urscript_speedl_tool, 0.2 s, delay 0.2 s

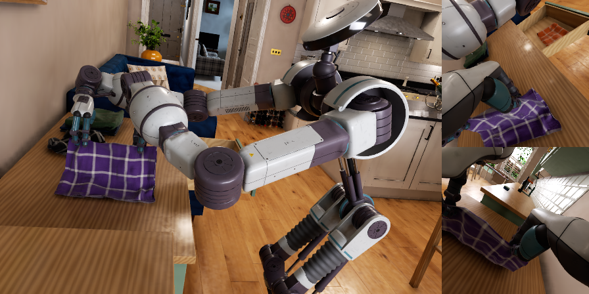R -414 454 1062, 3 96 -28, 14 -28 -95, 0, tips 20 44 153, 30 61 154, 5 58 152. L -219 457 1092, 4 98 -17, 16 -18 -97, 0, tips 21 -46 153, 30 -63 155, 5 -59 153. Base. Camera 1436, 5 35 93, 99 -15 0

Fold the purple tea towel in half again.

speedl(in_tool([-0.002, -0.083, 0.058, -0.24, 0.00, 0.00]), a=5) # right
rq_move(255) # right
set_thumb([0.000, 0.000, 0.000]) # right
set_index([0.000, 0.000, 0.000]) # right
set_middle([0.000, 0.000, 0.000]) # right
speedl(in_tool([-0.001, -0.074, 0.066, -0.17, 0.00, 0.00]), a=5) # left
rq_move(255) # left
set_thumb([-0.001, -0.005, -0.003]) # left
set_index([0.000, 0.000, 0.000]) # left
set_middle([0.000, 0.000, 0.000]) # left
set_base([0.000, 0.000, 0.00])
